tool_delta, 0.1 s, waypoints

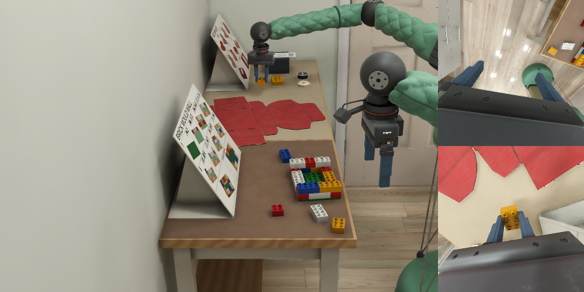R 136 820 2352, -1 100 1, -97 -1 25, 30. L 299 582 1064, 0 100 0, -1 0 100, 110. Camera 894, -3 43 90, 100 6 0

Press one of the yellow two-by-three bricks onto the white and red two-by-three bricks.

R594469496501500496470 L501500500
